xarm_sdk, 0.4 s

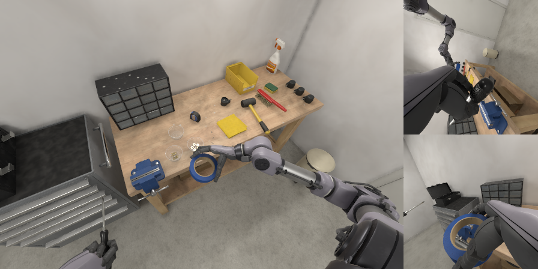R 419 -237 1192, 3 77 -64, 99 7 13, 96, tips 16 -15 122, 26 109 121, 5 109 122, -17 115 116, -42 110 98. L 413 162 1200, 56 -31 -77, 39 92 -8, 20, tips 15 -30 124, 22 -65 125, 5 -64 125, -12 -43 56, -28 -40 51. Base. Head -40 54. Camera 215 -47 1803, 44 -38 -81, -65 -76 0
right.set_servo_cartesian([419.0, -236.9, 1191.5, 168.6, -49.2, 102.5])
right.set_gripper_position(850)
right.move_thumb(16.1, -15.4, 121.7)
right.move_index(26.3, 108.6, 121.4)
right.move_middle(5.0, 109.0, 122.5)
right.move_ring(-17.0, 115.2, 115.9)
right.move_little(-41.5, 110.2, 97.7)
left.set_servo_cartesian([412.6, 161.5, 1199.8, -173.8, 39.0, 160.8])
left.set_gripper_position(173)
left.move_thumb(15.4, -29.9, 124.0)
left.move_index(22.1, -64.9, 125.3)
left.move_middle(5.0, -64.1, 124.8)
left.move_ring(-11.8, -43.0, 55.9)
left.move_little(-27.7, -39.9, 50.8)
base.move(0.0, 0.0, 0.0)
head.move(-40.5, 54.4)

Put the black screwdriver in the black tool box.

right.set_servo_cartesian([420.4, -236.6, 1192.5, 168.4, -49.2, 102.6])
right.set_gripper_position(829)
right.move_thumb(16.6, -1.4, 125.8)
right.move_index(25.4, 101.1, 123.6)
right.move_middle(5.0, 100.4, 123.6)
right.move_ring(-17.5, 115.0, 116.0)
right.move_little(-41.9, 110.3, 97.7)
left.set_servo_cartesian([414.0, 161.9, 1200.7, -174.0, 39.0, 160.7])
left.set_gripper_position(44)
left.move_thumb(16.6, -45.5, 119.6)
left.move_index(21.1, -55.4, 122.5)
left.move_middle(5.0, -56.9, 122.1)
left.move_ring(-11.7, -43.1, 55.9)
left.move_little(-27.4, -39.7, 51.2)
base.move(109.8, -1.7, 10.7)
